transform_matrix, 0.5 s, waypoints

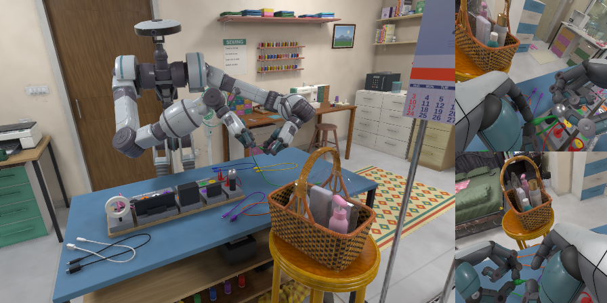R 633 367 227, -7 66 -75, 96 -16 -23, 9, tips 24 37 133, 26 79 135, 8 54 93. L 634 412 186, -28 -71 -64, -96 19 21, 0, tips 25 -45 133, 28 -69 136, 9 -56 79. Base. Camera 1617 83 576, -92 16 -35, 19 98 -4
right matrix: 0.274 0.959 -0.065 0.633 0.734 -0.165 0.659 0.367 0.621 -0.229 -0.750 0.227; gripper: 0.009; thumb: 0.024 0.037 0.133; index: 0.026 0.079 0.135; middle: 0.008 0.054 0.093
left matrix: 0.023 -0.959 -0.282 0.634 -0.673 0.194 -0.714 0.412 0.739 0.206 -0.641 0.186; gripper: 0.000; thumb: 0.025 -0.045 0.133; index: 0.028 -0.069 0.136; middle: 0.009 -0.056 0.079
base: 0.000 0.000 0.000

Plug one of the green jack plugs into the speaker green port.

right matrix: 0.274 0.960 -0.065 0.633 0.734 -0.165 0.659 0.368 0.622 -0.228 -0.749 0.225; index: 0.026 0.078 0.136; middle: 0.008 0.055 0.093
left matrix: 0.057 -0.959 -0.277 0.634 -0.634 0.179 -0.752 0.397 0.771 0.218 -0.598 0.193; thumb: 0.025 -0.051 0.131; index: 0.029 -0.064 0.133
